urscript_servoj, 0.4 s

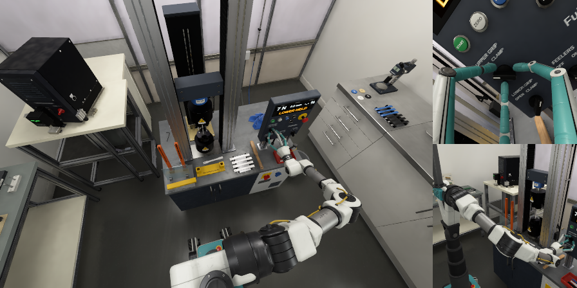R joints 16 75 -49 71 -108 -37 -4, 648 -590 283, 100 -2 0, 0 -26 -97, 35, tips 0 -24 199, 21 12 199, -21 12 199. Torso joints 433. Base. Head -15 57. Camera 48 -31 1245, 53 -14 -84, -26 -97 -1
servoj([0.2814, 1.3071, -0.8610, 1.2382, -1.8854, -0.6372, -0.0769])
rq_move(204)
set_thumb([0.000, -0.024, 0.199])
set_index([0.021, 0.012, 0.199])
set_middle([-0.021, 0.012, 0.199])
set_torso([0.433])
set_base([0.000, 0.000, 0.0000])
set_head([-0.2620, 0.9937])

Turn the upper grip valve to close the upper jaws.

servoj([0.2812, 1.3074, -0.8606, 1.2390, -1.8839, -0.6352, -0.0770])
rq_move(220)
set_thumb([0.000, -0.018, 0.199])
set_index([0.015, 0.009, 0.199])
set_middle([-0.016, 0.009, 0.199])
set_base([0.000, 0.000, 0.0003])
set_head([-0.2637, 0.9912])
